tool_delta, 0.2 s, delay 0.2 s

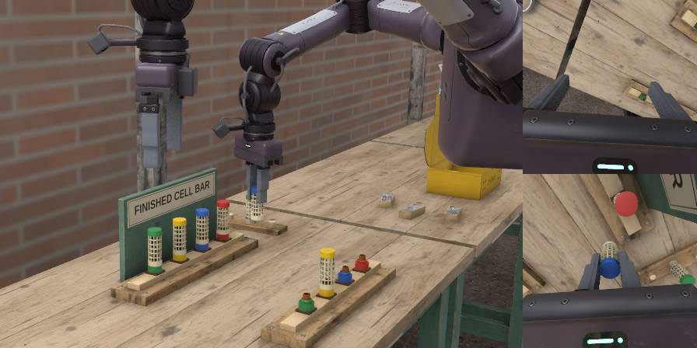R 1 426 1559, 0 100 0, -56 0 83, 24. L -129 226 1059, 0 100 0, 13 0 99, 110. Base. Camera 549, 1 24 97, 100 -2 0

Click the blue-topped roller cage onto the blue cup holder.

R512400490501500488476 L500499500 B500500500
